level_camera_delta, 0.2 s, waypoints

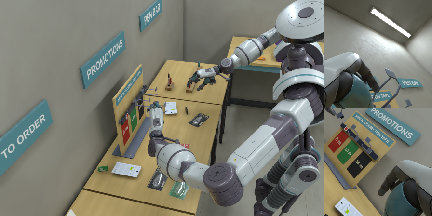R 174 1011 1729, -56 82 6, -81 -54 -22, 41, tips 21 15 153, 21 100 155, 9 55 93. L -67 896 1308, -14 24 96, 5 97 -24, 24, tips 21 -26 153, 23 -86 155, 9 -55 82. Base. Camera 1183, -2 56 83, 100 4 0

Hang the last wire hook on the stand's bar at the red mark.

R499499501500500500501t500500500i500500500m500500500 L438498493520507502485t501492499i501507499m500499498 B500500500
